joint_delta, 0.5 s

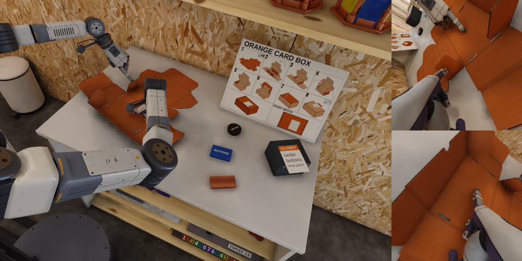R joints 57 14 -72 68 65 -74 -38, 556 -31 -3, -1 -38 -92, 5 92 -38, 72, tips 16 15 107, 25 161 61, 6 43 74, -10 40 66, -21 39 60. L joints 55 39 -57 63 81 -64 -76, 656 296 42, 23 25 -94, -15 96 22, 63, tips 16 -15 107, 26 -143 97, 6 -44 74, -10 -40 66, -22 -39 59. Torso joints 691. Base. Camera 124 -576 823, 52 38 -77, 67 -74 8

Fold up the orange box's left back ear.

R506481478478484480501498t500500500i508496513m500500500r500500500l501500499 L514484470500484505530501t500500500i502500499m500500500r500500500l500500500 T499 B500500500
